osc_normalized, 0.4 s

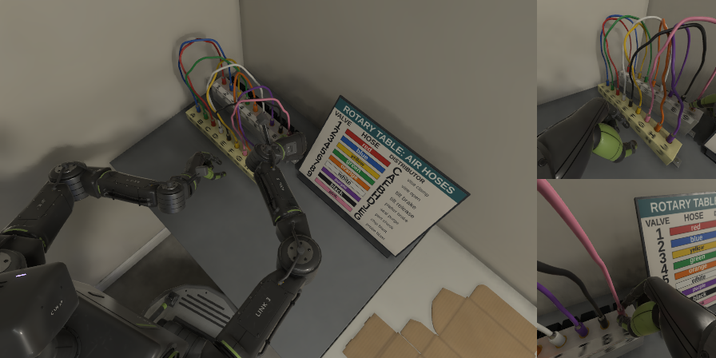R 734 -91 111, 55 35 -76, 56 -83 3, 1, tips 16 35 124, 20 58 126, 7 45 62, -10 43 56, -22 42 51. L 535 46 119, 50 -45 -74, -68 -74 0, 13, tips 15 -27 125, 15 -67 125, 7 -43 74, -10 -40 66, -21 -39 59. Base. Camera 189 -277 1034, 38 18 -91, 45 -89 1

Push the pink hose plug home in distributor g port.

[0.003, 0.002, -0.011, 0.000, 0.000, 0.000, 1.00, 0.014, 0.087, -0.063, 0.019, -0.083, -0.068, 0.000, 0.000, 0.000, 0.000, 0.000, 0.000, 0.000, 0.000, 0.000, 0.000, 0.000, 0.000, 0.000, 0.000, 0.000, 0.72, 0.000, 0.000, 0.000, 0.000, 0.000, 0.000, 0.000, 0.000, 0.000, 0.000, 0.000, 0.000, 0.000, 0.000, 0.000, 0.000, 0.000, 0.000]
